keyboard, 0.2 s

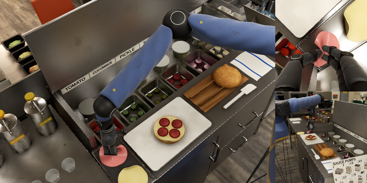R -205 1217 663, 0 100 0, -8 0 -100, 0, tips 0 -8 174, 15 11 176, -15 10 176. Base. Camera 1369, -5 77 64, 100 7 0

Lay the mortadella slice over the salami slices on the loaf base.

> d10 r29 w2 e1 thumb 0 -2 1 index 0 1 1 middle 0 0 1
